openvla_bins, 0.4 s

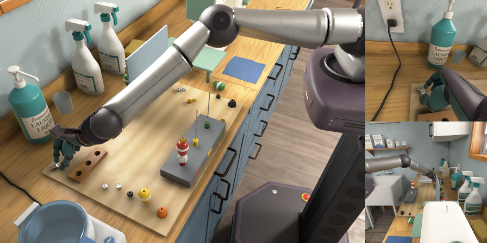R -341 113 883, -40 83 39, -61 -55 56, 10, tips 15 29 124, 15 65 126, 7 43 74, -10 40 66, -22 39 60. Base. Camera 1608, 0 -72 -70

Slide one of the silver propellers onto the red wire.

128 128 128 128 128 128 20 128 130 128 128 125 128 128 128 128 128 128 128 128 128 128 128 128 128
